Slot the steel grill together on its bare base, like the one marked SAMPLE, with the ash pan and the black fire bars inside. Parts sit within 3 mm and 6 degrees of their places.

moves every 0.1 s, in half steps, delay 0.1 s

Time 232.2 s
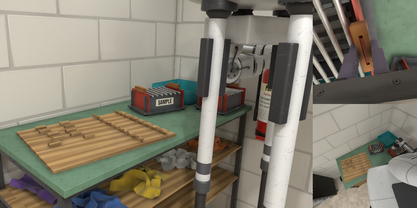C514 R576571603500600500435500424021e643520543

hold
hold
hold
R500494500
R500468500
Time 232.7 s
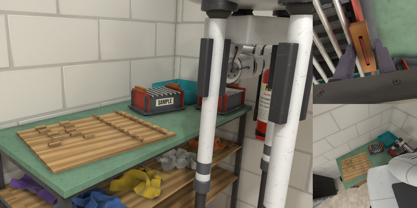C514 R576571603500600500435500424032e643520543

R496442499500498500528e494468503
R474430492500492500500e486460515
R447436486500484500500e477458528
R413454479500474500500e468470546
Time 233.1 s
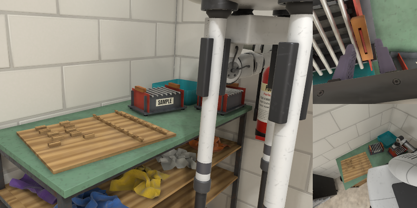C514 R573560602500600500438500422046e641513545

R393472474500468500500e455478562
R382478468500466500500e444480571
R382478468500464500500e437480573
R382476468500464500500e429478573
